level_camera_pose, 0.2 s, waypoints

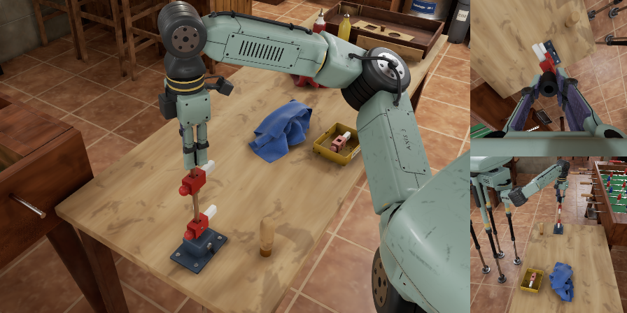R -83 516 628, 0 100 0, 46 0 -89, 26. Base. Camera 806, 0 64 77, 100 0 0
R479629407500600500546500411026 B500500500

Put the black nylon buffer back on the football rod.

R479631407500600500546500411000
